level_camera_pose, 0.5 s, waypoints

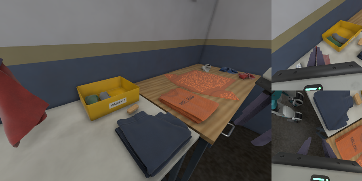R 323 239 198, -10 98 15, 1 -15 99, 50. L -421 64 304, -21 61 76, 97 20 11, 5. Base. Head 0 29. Camera 460, 0 48 88, 100 0 0
R581560300490598515501485599050 L395516326479561576597520511005 B500500500 E500500

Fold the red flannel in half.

L395516326479561576597520511006 E501500
